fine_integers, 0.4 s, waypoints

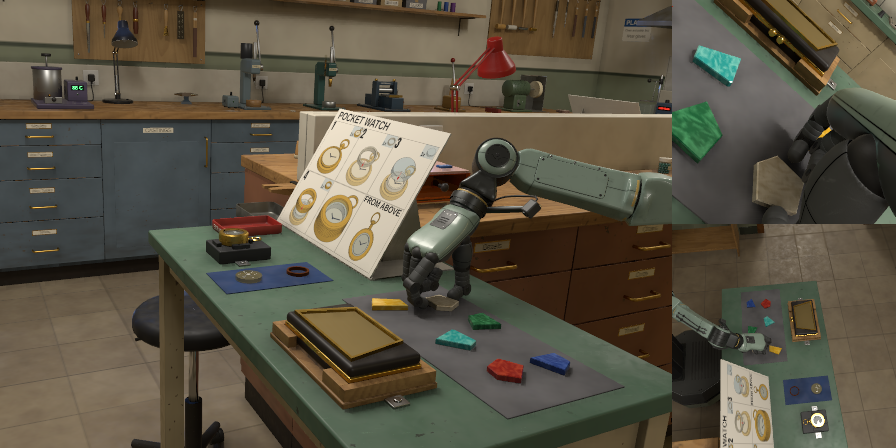R 499 -237 -1, 1 0 -100, 99 11 0, 31, tips 22 22 130, 22 90 131, 8 53 89, -13 48 80. Base. Camera 1174 583 404, -48 -84 -26, -87 49 6
49931,-23655,-71,20894,23392,29,3060,2174,2180,12997,2194,9034,13104,785,5265,8949,-1337,4842,7996,0,0,0

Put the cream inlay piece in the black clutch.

49922,-23661,216,20912,23415,-10,2497,2174,2680,12897,2186,8562,13038,786,5265,8960,-1340,4841,8005,15,0,3
